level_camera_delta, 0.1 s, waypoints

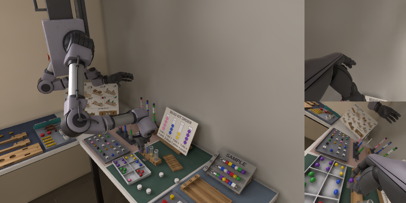R -82 704 953, 0 100 0, -29 0 96, 2, tips 14 34 124, 21 58 126, 5 44 67, -12 41 58, -27 37 54. L -196 456 1386, 75 22 -62, -65 37 -66, 96, tips 15 12 123, 26 -105 124, 5 -106 125, -16 -106 121, -40 -102 103. Base. Camera 1560, -1 41 91, 100 3 0

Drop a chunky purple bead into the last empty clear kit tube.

R567491502500500501498t502509497i499491497m500500498r500501499l500501498 L500500500501500500500t500500500r500500500 B500500500
